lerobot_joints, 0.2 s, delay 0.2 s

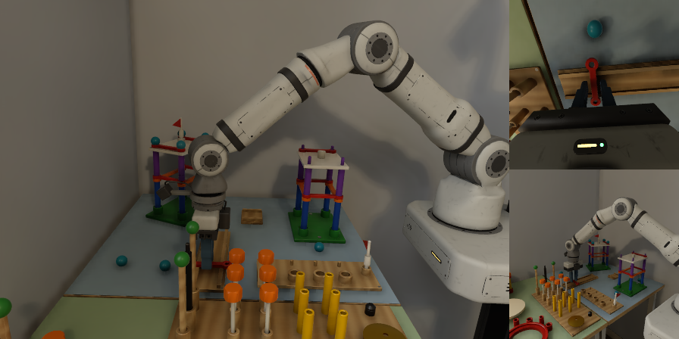R joints -16 50 80 0 50 14, 675 170 24, 0 0 -100, 2 -100 0, 23. Torso joints 404. Camera 585 856 433, 0 -96 -29, -100 -1 4
{"j1.pos": -15.5, "j2.pos": 49.7, "j3.pos": 80.2, "j4.pos": -0.1, "j5.pos": 50.0, "j6.pos": 14.4, "grip.pos": 21, "t1.pos": 403.8}

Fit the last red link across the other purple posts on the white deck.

{"j1.pos": -15.5, "j2.pos": 50.0, "j3.pos": 80.2, "j4.pos": -0.1, "j5.pos": 49.8, "j6.pos": 14.4, "grip.pos": 0, "t1.pos": 403.8}
